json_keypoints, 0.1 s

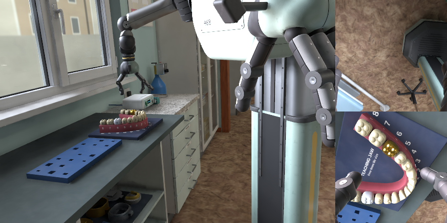R 185 -660 172, 0 -1 -100, -95 30 -1, 74, tips 0 -47 145, 23 98 133, 0 45 146, -23 98 133. L 353 433 313, 0 0 -100, 0 -100 0, 126, tips 0 76 145, 23 -74 147, 0 -74 147, -23 -74 147. Base. Camera 613 668 403, -41 -88 -24, -90 43 -7
{"right": {"points": [184.8, -658.5, 291.9, 230.3, -674.1, 172.3, 140.5, -645.8, 171.5], "thumb": [0.0, -46.9, 144.7], "index": [23.0, 98.5, 132.8], "middle": [0.0, 44.9, 146.3], "ring": [-23.0, 98.4, 132.9]}, "left": {"points": [353.5, 432.4, 433.0, 353.3, 359.5, 312.9, 353.3, 505.6, 313.0], "thumb": [0.0, 75.7, 144.9], "index": [23.0, -74.1, 146.5], "middle": [0.0, -74.1, 146.5], "ring": [-23.0, -74.1, 146.5]}, "base": [0.0, 0.0, 0.000]}

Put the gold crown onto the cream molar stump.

{"right": {"points": [184.7, -654.4, 311.0, 224.3, -682.1, 191.4, 145.1, -629.6, 190.7], "thumb": [0.0, -47.8, 144.6], "index": [23.0, 102.3, 128.9], "middle": [0.0, 45.3, 146.3], "ring": [-23.0, 101.3, 130.1]}, "left": {"points": [353.6, 432.7, 432.5, 353.4, 359.5, 312.6, 353.4, 505.6, 312.4]}, "base": [0.0, 0.1, 0.000]}
